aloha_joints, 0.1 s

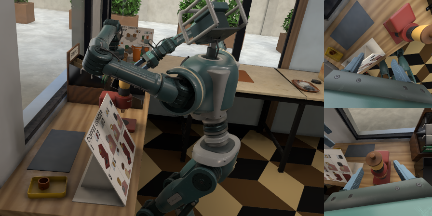R joints -39 135 46 133 68 -26 59, 434 -74 315, 55 54 -64, 70 -71 1, 86. L joints 112 38 -89 101 -70 100 -138, 430 143 345, 1 -1 -100, -39 -92 0, 78. Torso joints 367. Base. Camera -373 1207 794, 40 -82 -41, -87 -48 11
[1.960, 0.656, -1.553, 1.754, -1.219, 1.753, -2.413, 0.71, -0.682, 2.350, 0.809, 2.322, 1.190, -0.462, 1.023, 0.78, 0.367, 0.000, 0.000, 0.000]

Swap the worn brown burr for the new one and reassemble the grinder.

[1.960, 0.655, -1.554, 1.754, -1.220, 1.753, -2.413, 0.71, -0.514, 2.260, 0.749, 2.299, 1.594, -0.471, 0.636, 0.78, 0.367, 0.000, 0.000, 0.000]
